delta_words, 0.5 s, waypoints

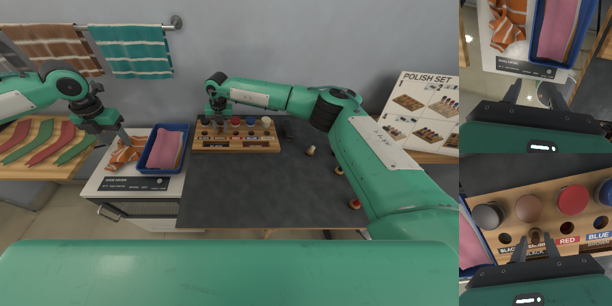R -43 490 522, 0 100 -1, 100 0 0, 36. L -379 385 348, 0 100 0, 100 0 0, 58. Base. Head 0 52. Camera 1394, 0 79 61, 100 0 0

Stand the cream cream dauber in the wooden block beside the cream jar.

R right 15 up 35 near 5 tipaway 0 open 3 L right 0 tipaway 0 B500500500
